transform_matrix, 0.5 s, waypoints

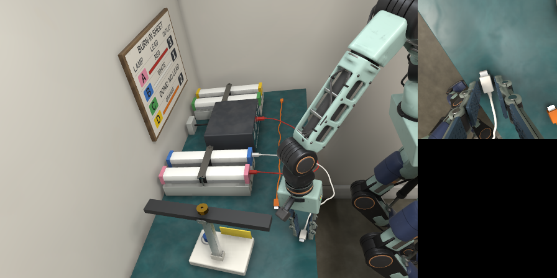R 400 339 802, -1 -5 -100, 97 -25 0, 27. Base. Camera 391 916 1566, 27 -77 -58, -96 -18 -21
matrix: 0.247 0.969 -0.010 0.400 0.968 -0.247 -0.054 0.339 -0.055 0.003 -0.998 0.802; gripper: 0.027
base: 0.000 0.000 0.000

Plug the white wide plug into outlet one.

matrix: 0.247 0.969 -0.008 0.399 0.967 -0.247 -0.054 0.339 -0.055 0.005 -0.998 0.802; gripper: 0.000
